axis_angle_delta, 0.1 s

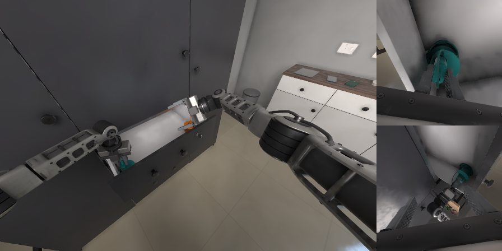R 574 108 256, -10 88 -46, -47 -45 -76, 94. L 430 344 86, -2 3 -100, 34 -94 -3, 24. Base. Head 6 42. Camera 123 8 623, 74 7 -67, 10 -100 0

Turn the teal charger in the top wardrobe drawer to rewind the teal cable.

right position: 0.0 0.0 0.0
left position: -0.1 0.0 0.3; rotation: 0.00 0.00 1.00 7.3; gripper: 0.0
base: 0.0 0.0 0.0
head: -0.1 0.0
